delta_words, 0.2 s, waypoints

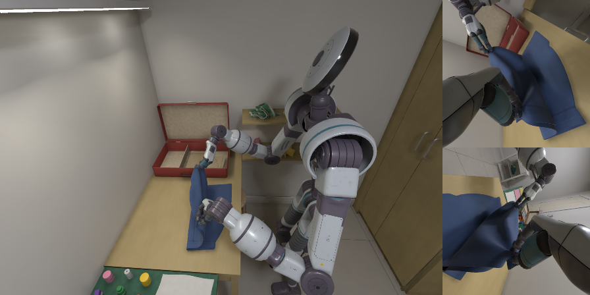R -180 818 1006, -67 74 -6, 5 -3 -100, 0, tips 21 44 154, 31 62 155, 6 61 154. L -154 898 676, -53 85 -5, 11 1 -99, 0, tips 20 -39 152, 28 -58 153, 6 -57 153. Base. Camera 1056, -3 56 83, 100 6 0

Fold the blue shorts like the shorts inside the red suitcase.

R right 11 down 5 away 1 tipleft 2t502515495i498490496m501496498 L right 1 down 2 tipleft 1t504475492i501515493m500506496
